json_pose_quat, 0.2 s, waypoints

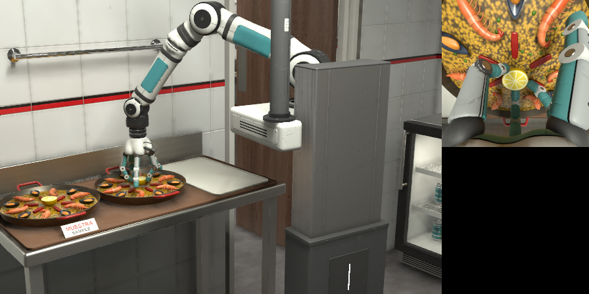R 525 376 60, 0 0 -100, 71 70 0, 46, tips 0 -30 147, 106 -35 135, 19 25 147, -19 26 147, -105 -34 136. Base. Camera -1373 1090 705, 85 -46 -26, -48 -88 0
{"arm": {"position": [0.525, 0.376, 0.060], "rotation": [0.001, -0.385, -0.923, 0.001], "gripper": 0.046, "thumb": [0.000, -0.030, 0.147], "index": [0.106, -0.035, 0.135], "middle": [0.019, 0.025, 0.147], "ring": [-0.019, 0.026, 0.147], "little": [-0.105, -0.034, 0.136]}, "base": [0.000, 0.000, 0.000]}

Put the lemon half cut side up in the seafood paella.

{"arm": {"position": [0.525, 0.375, 0.054], "rotation": [0.000, -0.385, -0.923, 0.000], "gripper": 0.044, "index": [0.106, -0.034, 0.135], "ring": [-0.018, 0.025, 0.147], "little": [-0.106, -0.034, 0.135]}, "base": [0.000, -0.001, 0.000]}
